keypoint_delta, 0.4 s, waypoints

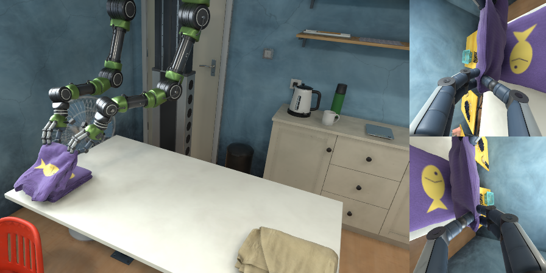R -644 625 1167, -8 48 -88, -21 -87 -45, 2, tips 0 -13 143, 12 5 147, -12 6 147. L -515 625 1108, -62 47 -63, 20 87 45, 2, tips 0 14 144, 12 -4 147, -12 -6 147. Base. Camera 798, 3 42 91, 100 -7 0

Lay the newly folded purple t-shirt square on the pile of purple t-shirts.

R523559548495484492498491498t500524488i500479489m500479488 L522558548496485491499492496t500475488i500521488m500521489 B500500500
